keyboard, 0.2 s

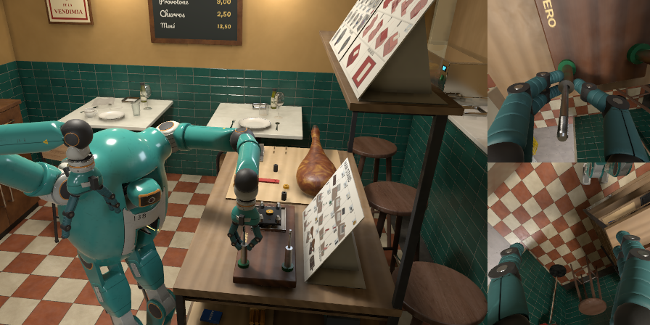R -387 573 872, 0 100 0, 57 0 82, 126, tips 0 -75 146, 12 74 147, -12 74 147. L 15 776 1040, 0 100 1, 93 0 -36, 12, tips 0 14 145, 12 -15 147, -12 -16 146. Base. Camera 1767, 1 42 91, 100 -1 0

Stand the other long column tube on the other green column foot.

L> z4 thumb 0 4 1 index 0 -4 1 middle 0 -4 1
